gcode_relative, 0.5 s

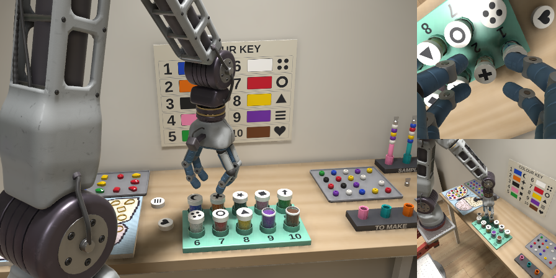R 598 -243 114, 2 1 -100, 52 85 2, 37, tips 18 -26 147, 18 27 147, -18 26 147, -18 -26 147. Camera -156 -170 537, 92 -8 -39, -10 -99 -3

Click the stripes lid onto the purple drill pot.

G91 G1 X55.3 Y69.7 Z-22.2 A-0.4 B0.3 C-20.4 S36.8
